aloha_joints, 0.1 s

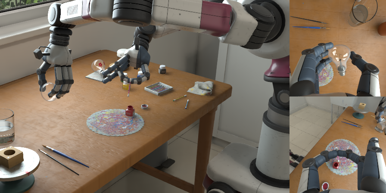R joints 89 -4 86 65 -48 -46 11, 498 276 134, -33 79 -52, 88 45 13, 0, tips 0 -9 129, 23 87 141, 0 5 131, -23 87 141. L joints 125 54 49 76 94 76 19, 622 515 148, 0 26 -97, 100 -1 0, 53, tips 0 39 144, 23 -20 146, 0 -32 147, -23 -21 146. Torso joints 148. Camera -349 1394 717, 52 -75 -41, -81 -59 4
[2.188, 0.937, 0.853, 1.332, 1.640, 1.329, 0.326, 0.42, 0.000, 0.039, 0.144, 0.023, -0.020, 0.146, 0.000, -0.032, 0.147, -0.023, -0.021, 0.146, 1.547, -0.063, 1.501, 1.129, -0.832, -0.800, 0.197, 0.00, 0.000, -0.009, 0.129, 0.023, 0.087, 0.141, 0.000, 0.005, 0.131, -0.023, 0.087, 0.141, 0.148]

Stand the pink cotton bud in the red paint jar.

[2.188, 0.936, 0.854, 1.332, 1.640, 1.329, 0.326, 0.31, 0.000, 0.030, 0.143, 0.023, -0.020, 0.146, 0.000, -0.017, 0.144, -0.023, -0.020, 0.145, 1.552, -0.045, 1.458, 1.174, -0.828, -0.697, 0.374, 0.00, 0.000, -0.007, 0.128, 0.023, 0.092, 0.138, 0.000, -0.001, 0.128, -0.023, 0.092, 0.138, 0.148]
